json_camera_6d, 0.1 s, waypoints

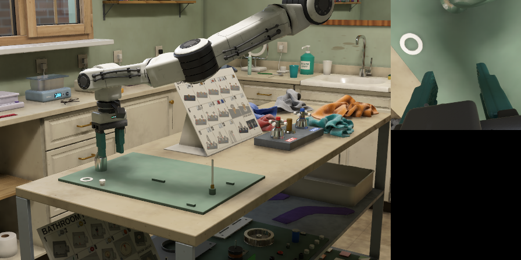R -253 62 1663, 1 97 23, 76 -16 64, 52. Base. Camera 529, 0 -97 -23
{"arm": {"position": [-0.253, 0.062, 1.663], "rotation": [-0.655, -0.168, 0.736, 0.755, -0.162, 0.635], "gripper": 0.052}, "base": [0.000, 0.000, 0.000]}

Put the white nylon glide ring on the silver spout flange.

{"arm": {"position": [-0.299, 0.082, 1.651], "rotation": [-0.748, -0.146, 0.647, 0.663, -0.170, 0.729], "gripper": 0.052}, "base": [0.000, 0.000, 0.000]}
